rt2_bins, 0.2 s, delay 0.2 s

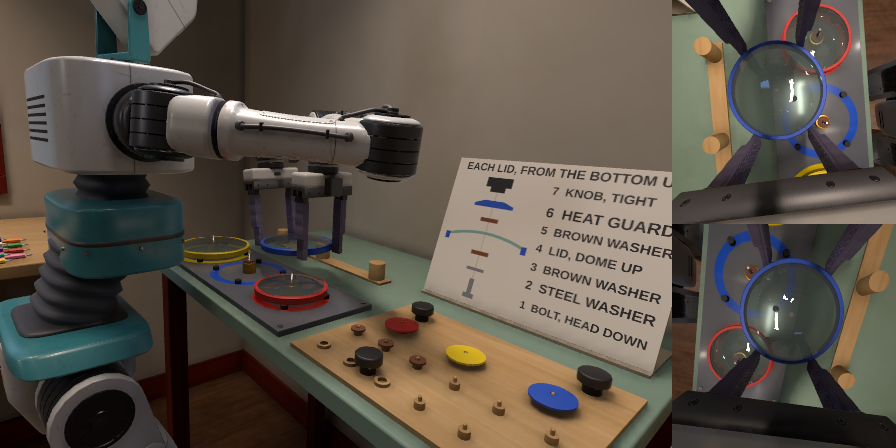R 388 -192 76, 0 -1 -100, 100 -1 0, 86. L 388 -30 72, 1 -15 -99, -100 -1 -1, 86. Base. Camera -190 -850 308, 67 71 -19, 73 -68 4

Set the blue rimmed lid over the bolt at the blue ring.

0 103 148 126 128 128 123 85 106 148 126 129 128 124 85 128 128 128
